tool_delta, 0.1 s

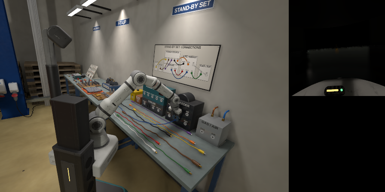R 325 551 1072, 24 95 21, 64 1 -77, 28. Base. Camera 616, 2 31 95, 100 -7 0

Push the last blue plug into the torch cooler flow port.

R500500493500500500500 B500500500
